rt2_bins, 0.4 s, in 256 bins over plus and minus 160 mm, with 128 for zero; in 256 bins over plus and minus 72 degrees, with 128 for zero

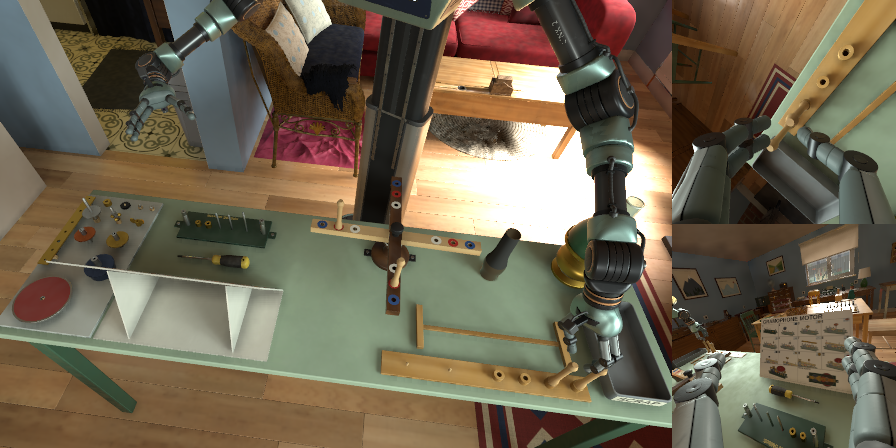R 488 -374 318, 60 79 -7, 78 -61 -17, 126, tips 0 -75 146, 12 74 147, -12 74 147. L 397 685 166, 20 30 -93, -51 -78 -36, 29, tips 0 23 145, 12 -22 146, -12 -23 146. Base. Camera 944 404 916, -56 -32 -76, -55 84 5

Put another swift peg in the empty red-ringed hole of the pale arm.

0 128 128 128 128 128 128 0 128 128 128 128 128 128 128 128 128 127 128 126 128 128 128 198 128 128 128 128 128 128 128 128 128 128 128 128
